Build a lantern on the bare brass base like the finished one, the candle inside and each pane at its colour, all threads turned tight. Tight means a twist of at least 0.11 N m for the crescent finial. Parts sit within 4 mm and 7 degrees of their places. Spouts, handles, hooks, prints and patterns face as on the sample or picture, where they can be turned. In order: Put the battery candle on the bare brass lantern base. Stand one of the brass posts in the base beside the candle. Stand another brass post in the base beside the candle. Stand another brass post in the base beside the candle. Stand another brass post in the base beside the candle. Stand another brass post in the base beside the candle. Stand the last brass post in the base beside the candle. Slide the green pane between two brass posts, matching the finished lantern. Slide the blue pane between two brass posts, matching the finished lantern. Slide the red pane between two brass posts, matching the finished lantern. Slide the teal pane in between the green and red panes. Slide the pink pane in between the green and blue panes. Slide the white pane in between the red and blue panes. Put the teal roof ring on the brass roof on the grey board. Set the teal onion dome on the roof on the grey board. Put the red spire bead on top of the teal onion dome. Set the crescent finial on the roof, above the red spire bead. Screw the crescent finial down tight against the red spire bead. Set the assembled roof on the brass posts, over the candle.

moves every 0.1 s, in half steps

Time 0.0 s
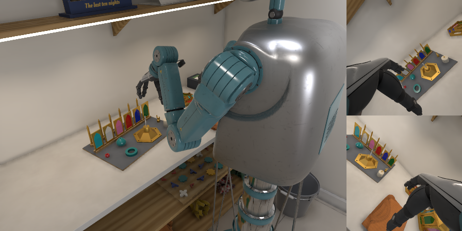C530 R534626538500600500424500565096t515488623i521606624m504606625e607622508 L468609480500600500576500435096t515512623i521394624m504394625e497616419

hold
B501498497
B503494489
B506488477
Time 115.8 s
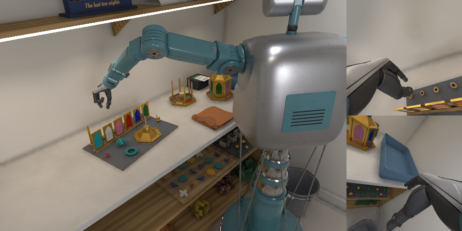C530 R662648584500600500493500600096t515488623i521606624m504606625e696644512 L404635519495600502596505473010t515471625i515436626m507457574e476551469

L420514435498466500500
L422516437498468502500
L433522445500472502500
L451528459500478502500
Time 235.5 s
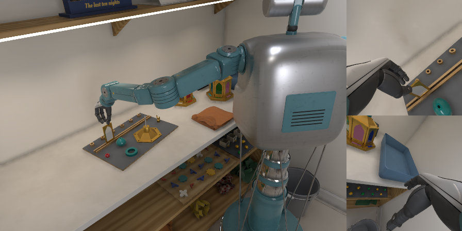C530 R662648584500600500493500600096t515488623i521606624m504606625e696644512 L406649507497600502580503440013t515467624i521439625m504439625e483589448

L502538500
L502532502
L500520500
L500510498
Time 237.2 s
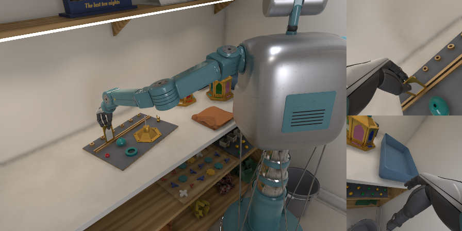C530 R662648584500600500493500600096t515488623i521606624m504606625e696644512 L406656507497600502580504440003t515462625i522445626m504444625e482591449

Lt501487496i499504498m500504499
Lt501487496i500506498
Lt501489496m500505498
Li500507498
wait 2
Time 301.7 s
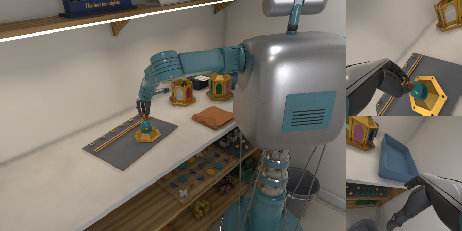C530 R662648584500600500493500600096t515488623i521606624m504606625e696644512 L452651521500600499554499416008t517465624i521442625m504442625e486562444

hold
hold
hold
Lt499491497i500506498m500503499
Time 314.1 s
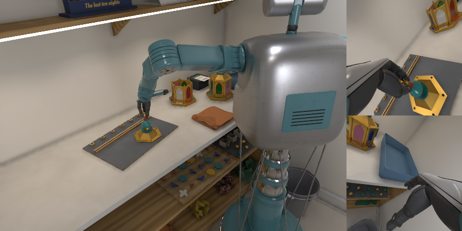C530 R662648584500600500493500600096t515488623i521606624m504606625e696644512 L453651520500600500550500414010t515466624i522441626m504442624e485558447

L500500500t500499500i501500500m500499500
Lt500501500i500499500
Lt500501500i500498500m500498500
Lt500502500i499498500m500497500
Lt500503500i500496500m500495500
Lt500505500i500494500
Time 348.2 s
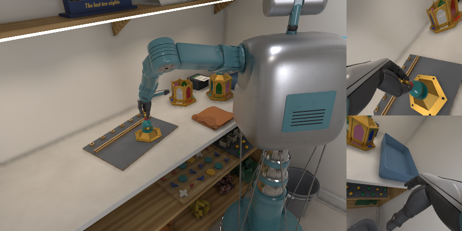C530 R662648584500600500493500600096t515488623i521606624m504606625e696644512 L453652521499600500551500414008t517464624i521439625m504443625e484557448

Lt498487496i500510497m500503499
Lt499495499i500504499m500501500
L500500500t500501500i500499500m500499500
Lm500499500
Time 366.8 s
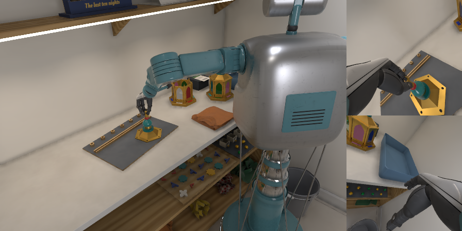C530 R662648584500600500493500600096t515488623i521606624m504606625e696644512 L453648522500600500575500434003t521461624i520439627m504446624e486566442

L500500500498514500500t496513501i501491499m500489501
L501498504500526500500t494520500i501487498m500485501
L501498504500528500500t496514500i501491499m500487501e499478508
L502500502500524500500t498506500i500497500m500492501
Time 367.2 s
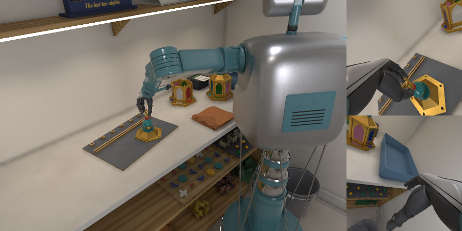C530 R662648584500600500493500600096t515488623i521606624m504606625e696644512 L454648522500600500565500424031t516477624i521428625m504433625e486562444

L500506502500516500500
L500516502i500502500
L500524502
L500528500
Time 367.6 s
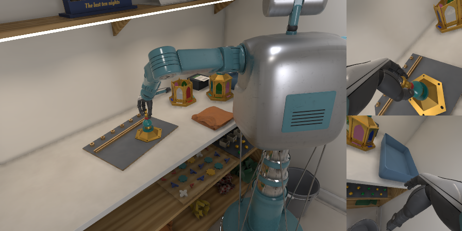C530 R662648584500600500493500600096t515488623i521606624m504606625e696644512 L454652523500600500559500419032t516477624i521429625m504430625e485563445

L500526500
L500520500
L500512500
hold
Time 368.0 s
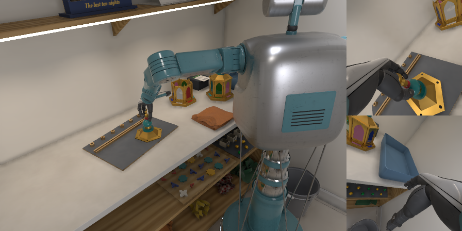C530 R662648584500600500493500600096t515488623i521606624m504606625e696644512 L454655523500600500559500420032t516477624i521429625m504430625e484566445

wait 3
Lt499496500i500503500m500505500
Lt499495500i500504500
Lm500505500
Lt500496500i500504500m500505500
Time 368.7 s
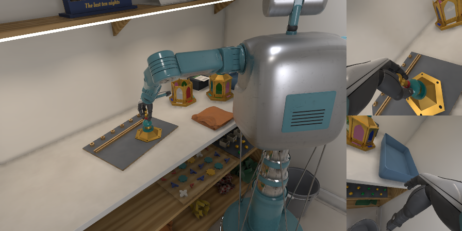C530 R662648584500600500493500600096t515488623i521606624m504606625e696644512 L454655523500600500559500420024t515473624i521433625m504434625e484566445

Lt500496500i500504500m500505500
Lt500496500i500504500m500505500
Lt500496500i500504500m500505500
Lt500501500i500504500m500505500
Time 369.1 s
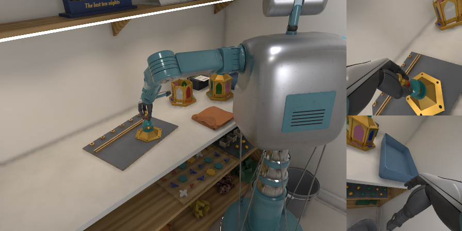C530 R662648584500600500493500600096t515488623i521606624m504606625e696644512 L454655523500600500559500420016t515470625i521437625m504440626e484566445

Li500504500m500500499
Lt500493498i500502499m500502498
Lt501485496i500505498m500503498
Lt502482495i500506497m500505498
Lt501486496
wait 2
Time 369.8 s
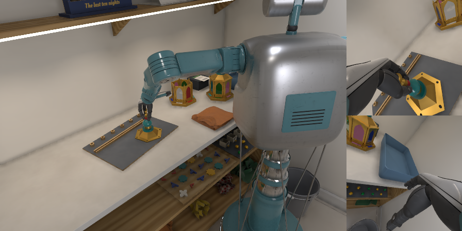C530 R662648584500600500493500600096t515488623i521606624m504606625e696644512 L454655523500600500559500420014t515468624i521439625m504440625e484566445

L500496502
L500490502
L502476502500502500500t501487496i499507498
L503462504500504500500t501485495i499509497m501506498
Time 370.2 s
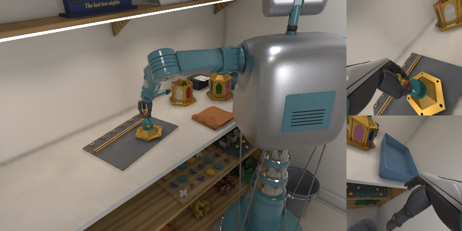C530 R662648584500600500493500600096t515488623i521606624m504606625e696644512 L454653523500600500559500419014t515468624i521438625m504440625e484564446

L508444515500508500500t501483495i499510497
L514432528500510500500t501483494m500507497e507454509
L522428545500514500500m500507497
L529428558500516500500i499511496
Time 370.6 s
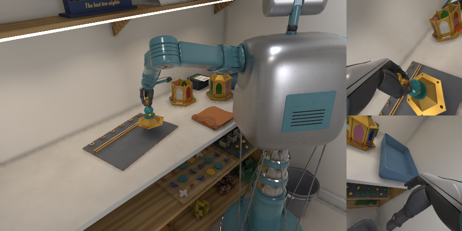C530 R662648584500600500493500600096t515488623i521606624m504606625e696644512 L457638530499600499551500414013t515467624i521438625m504440625e485555448

L535434571500520500500
L542440582500522498500
L545448589500520500500
L545454591502520500500e465528548
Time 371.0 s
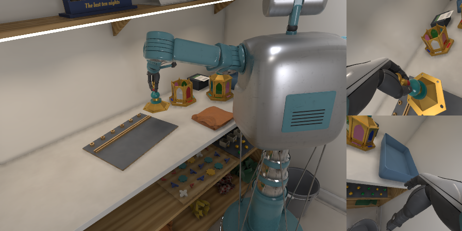C530 R662648584500600500493500600096t515488623i521606624m504606625e696644512 L466626548499600499538499407013t515467624i521438625m504440625e481552457

L544458593502522500500
L546462593502522500500
L548466595500520500500
L548468595500520500500
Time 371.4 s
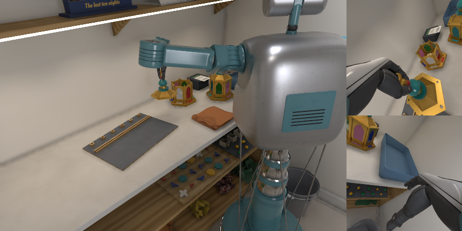C530 R662648584500600500493500600096t515488623i521606624m504606625e696644512 L475619566500600499525499403013t515467624i521438625m504440625e473561471

L548470595500522500500
L548474597502522500500
L548476597502520500500
L550478597502520500500
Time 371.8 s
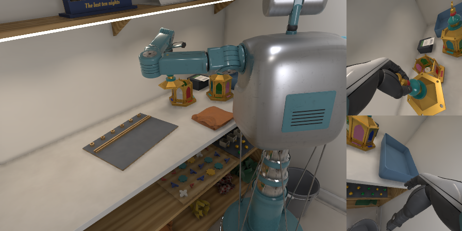C530 R662648584500600500493500600096t515488623i521606624m504606625e696644512 L485614587500600499509499400013t515467624i521438625m504440625e469578494

L550482597500520500500
L550488597500520500500e533542613
L547494591502520500500
L542500580502518500500
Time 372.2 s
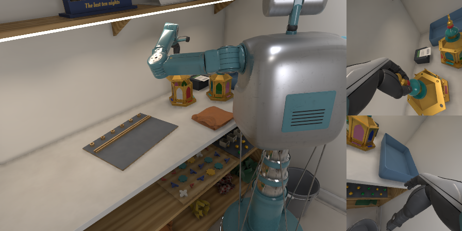C530 R662648584500600500493500600096t515488623i521606624m504606625e696644512 L497612610500600499492499400013t515467624i521438625m504440625e476588518

L534512563502514500500
L526516548502512500500
L516518530
L508518517502504500500
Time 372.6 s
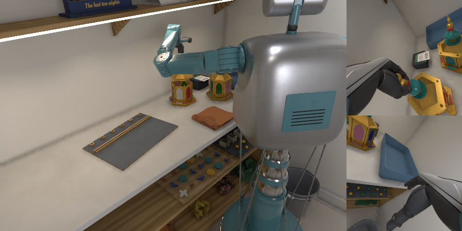C530 R662648584500600500493500600096t515488623i521606624m504606625e696644512 L502615619500600499485499401013t515467624i521438625m504440625e482591529

L503514506
L500508500
L500502498t500484495
hold
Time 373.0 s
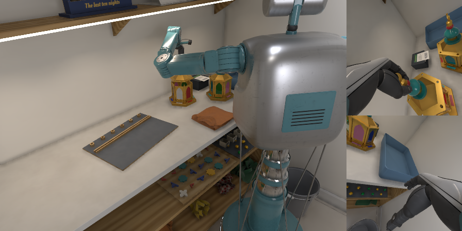C530 R662648584500600500493500600096t515488623i521606624m504606625e696644512 L502617619500600500484500401013t515467624i521438625m504440625e483592529

hold
hold
hold
hold
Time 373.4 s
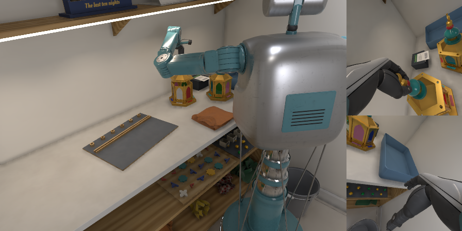C530 R662648584500600500493500600096t515488623i521606624m504606625e696644512 L502617619500600500484500401013t515468624i521439625m504440625e483592529

hold
L500506498500500502500
L502514498501502504500
L502516498503502504500
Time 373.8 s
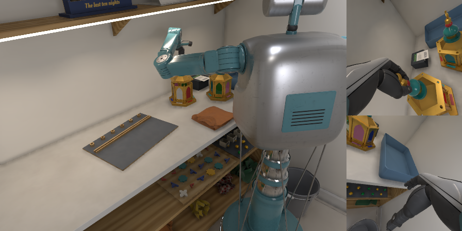C530 R662648584500600500493500600096t515488623i521606624m504606625e696644512 L502619619498600500484500401013t515468624i521439625m504440625e482592529

L500514498
L500512498
L500508500
L500506500
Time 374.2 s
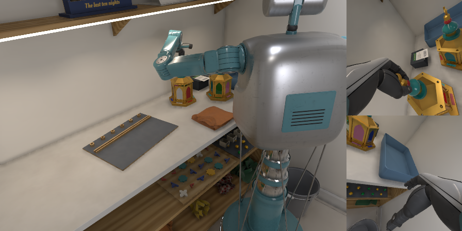C530 R662648584500600500493500600096t515488623i521606624m504606625e696644512 L502622619497600501483501401013t515468624i521439625m504440625e482593528

L500506500
L500504498
hold
hold
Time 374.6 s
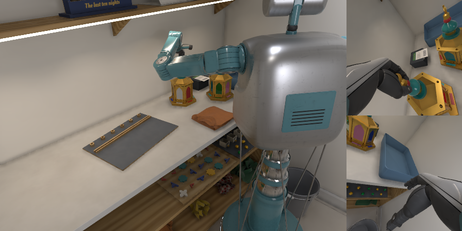C530 R662648584500600500493500600096t515488623i521606624m504606625e696644512 L502623619497600501483501401013t515468624i521439625m504440625e482594527

hold
hold
L500502500
L500506500
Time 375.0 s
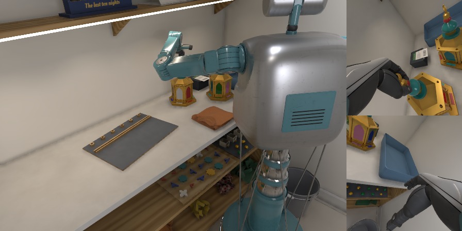C530 R662648584500600500493500600096t515488623i521606624m504606625e696644512 L502624619497600501483501401013t515468624i521439625m504440625e482594527

L502508500500502502500
L502506500
L502502500500500500500
hold
hold
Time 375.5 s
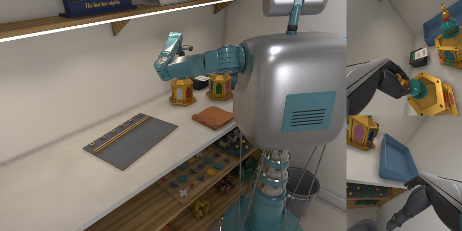C530 R662648584500600500493500600096t515488623i521606624m504606625e696644512 L502625619497600502483501402013t515468624i520439625m504441625e482594527

L500504500t500490497i500506498m500504498
Lt500499500i500501500m500501500
Lt500501500i500499500m500499500
Lt500501500i500498500m500498500
Lt500502500i500498500m500497500
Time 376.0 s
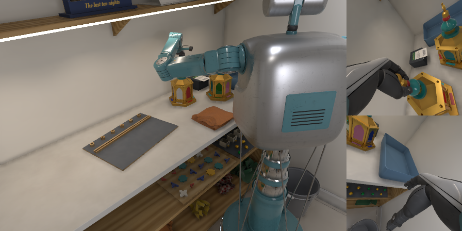C530 R662648584500600500493500600096t515488623i521606624m504606625e696644512 L502625619497600501483501402017t515470624i521437625m504439625e482595527

Lt500502500i500497500m500497500
Lt500508500i500491500m500490500
Lt500510500i500489500m500488500
Li500492501
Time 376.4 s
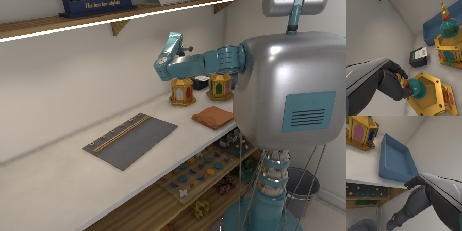C530 R662648584500600500493500600096t515488623i521606624m504606625e696644512 L502625619497600501483501402031t514476625i521430625m503431625e482595527

hold
Lt501502500
Lm501500500
hold
hold
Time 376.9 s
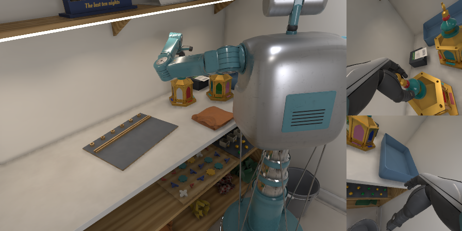C530 R662648584500600500493500600096t515488623i521606624m504606625e696644512 L502625619497600501483501402040t515481624i521426626m504426625e482595527

L500488500
L500474500
L500450500
L500432500
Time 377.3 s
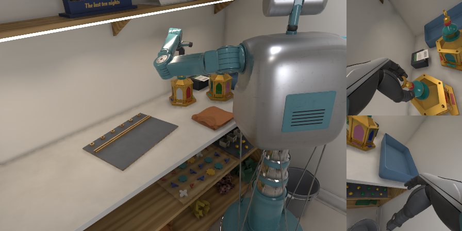C530 R662648584500600500493500600096t515488623i521606624m504606625e696644512 L502618619497600501483501402040t515481624i521426626m504426625e482593528

L500416500
L500412500
L500420500
L500434500
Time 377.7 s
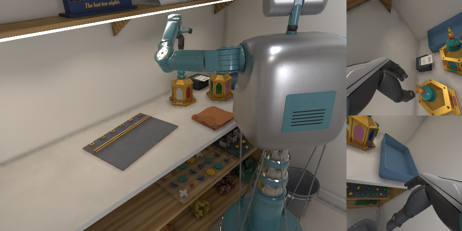C530 R662648584500600500493500600096t515488623i521606624m504606625e696644512 L502602619497600501483501402040t515481624i521426626m504426625e484586533

L502454500
L500472500
L500500500500500500500
L500500500
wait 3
L504510497
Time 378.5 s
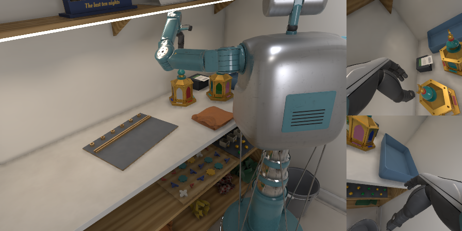C530 R662648584500600500493500600096t515488623i521606624m504606625e696644512 L502599619497600501482500402040t515481624i521426626m504426625e484584534

L511518489
L524522473
L536514458
L547510448
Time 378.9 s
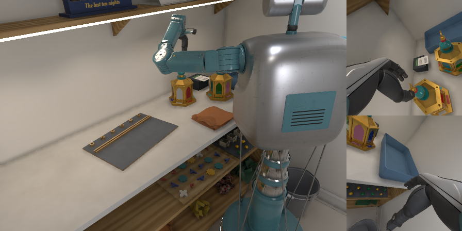C530 R662648584500600500493500600096t515488623i521606624m504606625e696644512 L507602614497600501483501402040t515481624i521426626m504426625e482587529

L549510446
L538508459
L522504475
L511502489
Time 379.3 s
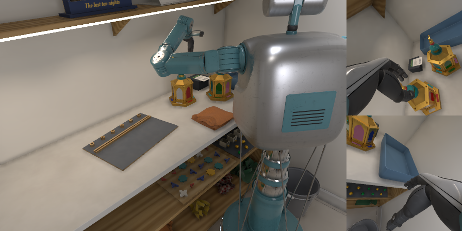C530 R662648584500600500493500600096t515488623i521606624m504606625e696644512 L515603604497600501483501402040t515481624i521426626m504426625e479588525

L504500497
hold
hold
hold
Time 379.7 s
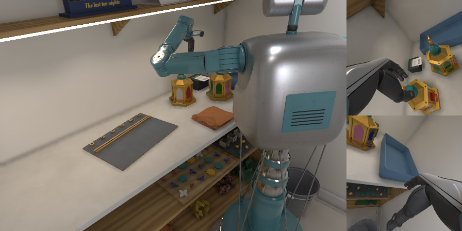C530 R662648584500600500493500600096t515488623i521606624m504606625e696644512 L516603604497600501483500402040t515481624i521426626m504426625e479588525

hold
hold
hold
hold
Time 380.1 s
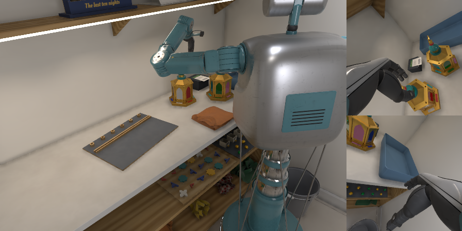C530 R662648584500600500493500600096t515488623i521606624m504606625e696644512 L516603604497600501483500402040t515481624i521426626m504426625e479588525

done
